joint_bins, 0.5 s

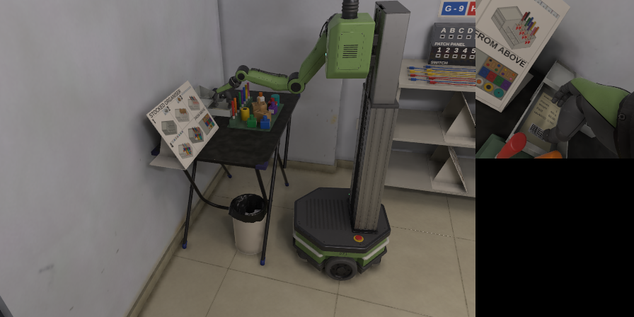R joints 28 8 78 -65 11, 658 -237 794, 9 -1 -100, 97 -21 9, 58, tips 15 11 124, 24 84 126, 6 84 125, -10 40 66. Torso joints 668. Base. Camera 247 1625 1628, 16 -83 -53, -99 -15 -6

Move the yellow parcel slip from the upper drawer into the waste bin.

135 125 106 131 129 159 128 128 128 128 128 128 128 128 128 128 128 129 128 128 128 128
